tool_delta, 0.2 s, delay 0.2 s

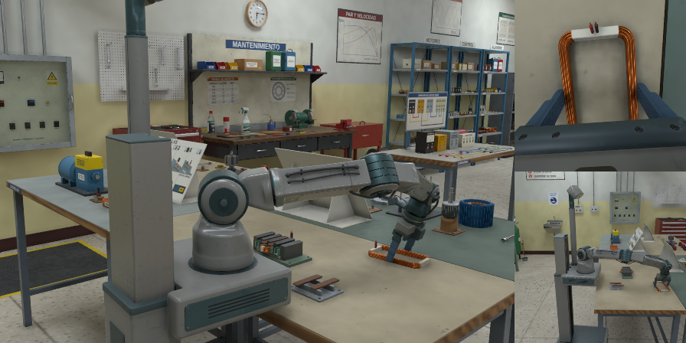R 452 535 1554, -23 95 21, 69 1 72, 101. Base. Camera 1412, 0 17 98, 100 -1 0

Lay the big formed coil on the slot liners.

R512499465500500501490 B500500500
